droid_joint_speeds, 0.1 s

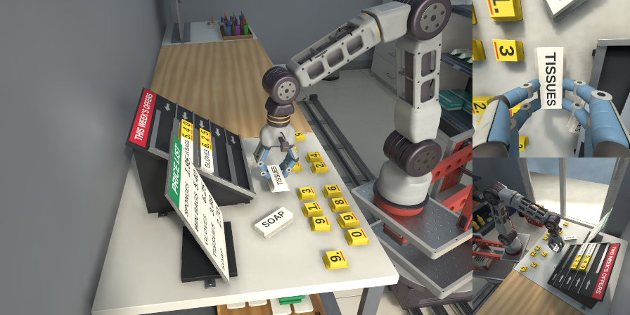R joints 13 7 109 0 61 7, 763 -100 51, 4 -1 -100, 94 -33 4, 31, tips 19 -23 146, 18 24 146, -18 23 146, -18 -24 146. Torso joints 158. Base. Camera 1222 575 629, -38 -75 -55, -88 47 -4

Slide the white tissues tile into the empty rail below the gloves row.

[0.41, -0.12, -0.04, 0.06, -0.31, -0.40, 0.87, 0.000, 0.000, 0.000, 0.000, 0.000, 0.000, 0.000, 0.000, 0.000, 0.000, 0.000, 0.000, 0.000, 0.000, 0.000, 0.00]
